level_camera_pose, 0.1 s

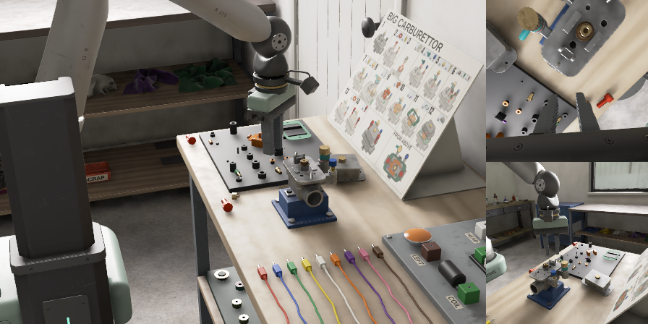R 36 681 1459, 0 100 -1, -51 -1 -86, 24. Camera 1649, -2 44 90, 100 3 0
R509670615500600499449499414024

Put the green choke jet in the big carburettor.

R505674620500600500436500423024
